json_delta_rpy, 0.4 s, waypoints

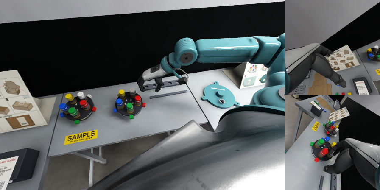R 369 -240 184, 0 1 -100, 63 78 1, 50, tips 15 14 125, 24 78 125, 7 79 125. L 446 351 529, 0 0 -100, -100 0 0, 96, tips 15 12 123, 21 -106 124, 4 -106 125. Base. Head -31 54. Camera 104 -38 591, 51 -31 -81, -52 -85 0

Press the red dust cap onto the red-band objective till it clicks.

{"right": {"position": {"x": -21.1, "y": -53.8, "z": -11.1}, "rotation": {"roll": -0.4, "pitch": 0.1, "yaw": -9.4}, "thumb": {"thumb_x": 0.2, "thumb_y": 0.2, "thumb_z": -0.5}, "index": {"index_x": 0.0, "index_y": -0.2, "index_z": -0.3}, "middle": {"middle_x": 0.3, "middle_y": -0.1, "middle_z": -0.3}}, "left": {"position": {"x": 0.1, "y": 0.1, "z": -0.1}}, "base": {"forward": -0.2, "left": -0.1, "turn_left": 0.0}, "head": {"pan": 0.2, "tilt": 0.0}}
